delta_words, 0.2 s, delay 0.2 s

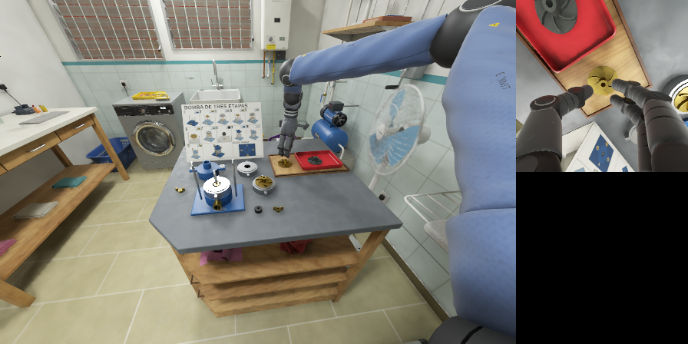R 145 422 761, 0 100 1, -46 1 -89, 30, tips 0 -27 176, 15 26 178, -15 25 178. Base. Head -12 36. Camera 507, 0 59 81, 100 0 0

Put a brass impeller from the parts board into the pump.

R left 5 down 8 near 1 tipaway 0t500501500i500499500m500500500 B500500500 E500500
